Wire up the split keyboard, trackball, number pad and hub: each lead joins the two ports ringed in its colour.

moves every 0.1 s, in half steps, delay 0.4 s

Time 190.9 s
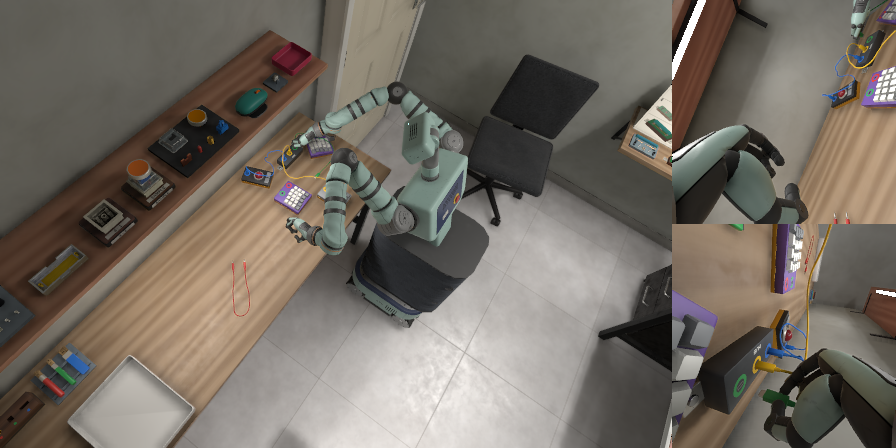C561 R492861542432563537447492415003t515528590i515549592m505538553e596804569 L496819408455589501563533429014t514479590i514442591m505464562e538778459

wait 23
R503510498503500493500
R504520495505500490500
R503516498505500492500
R504512500502500496500
R504506500
hold
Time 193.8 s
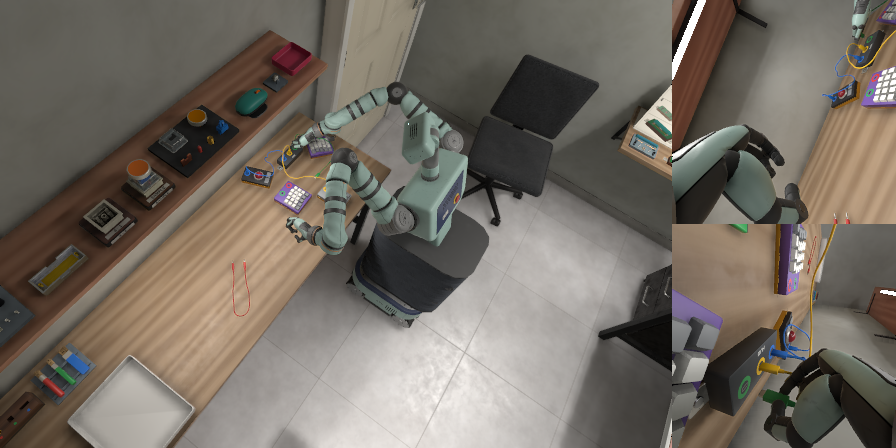C561 R492863541434565538447495415003t515528590i515549592m505538553e596802567 L496819409455589501563533429014t514479590i514442591m505464562e538778459

hold
hold
hold
hold
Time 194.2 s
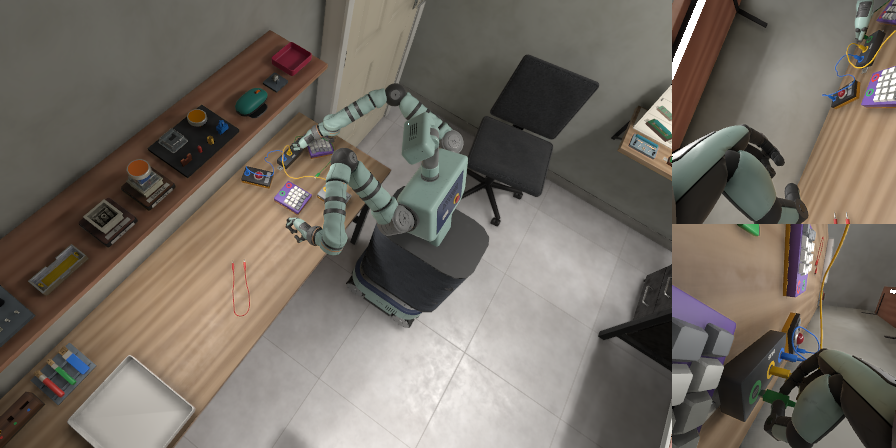C561 R492866541435566539447498415003t515528590i515549592m505538553e594802564 L496819408455589501563533429014t514479590i514442591m505464562e538778459

hold
R504500502
R505504504
R504504502
R503504501
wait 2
Rt501509496i502491495
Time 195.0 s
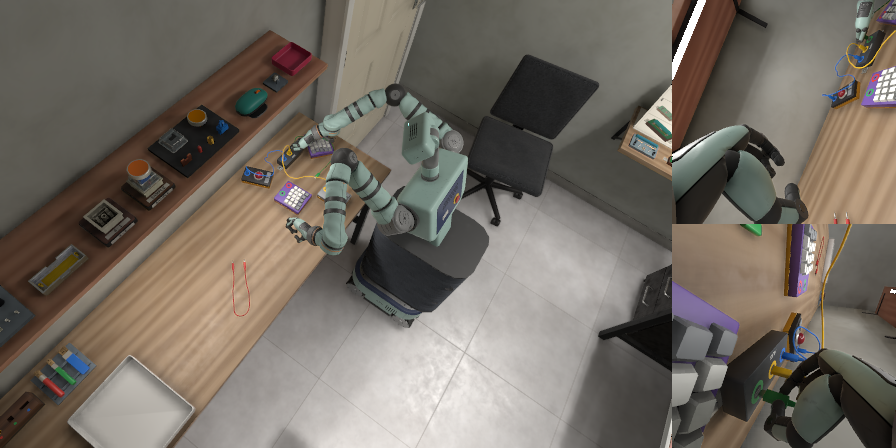C561 R492867542435566539447498415003t515528590i515549592m505538553e594802565 L496819408455589501563533429014t514479590i514442591m505464562e538778459

Rt501510495i502490494
Rt501512495i502489494
Rt502513494i503487493
Rt502515492i503486491
